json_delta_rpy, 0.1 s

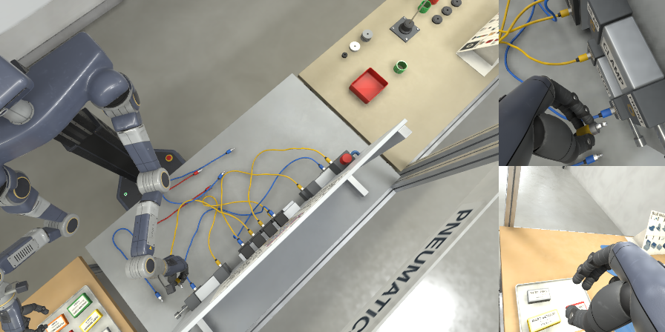R 409 -456 1101, 33 8 -94, 77 -60 21, 28, tips 15 25 124, 24 68 125, 6 68 125, -10 40 66, -21 39 60. L 614 -67 1024, 39 -46 -80, -1 -87 50, 9, tips 14 -34 125, 23 -57 126, 6 -59 125, -10 -43 56, -22 -41 51. Base. Camera 676 224 2173, -17 16 -97, 68 74 0

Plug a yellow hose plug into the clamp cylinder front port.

{"left": {"grip": 0.00}}
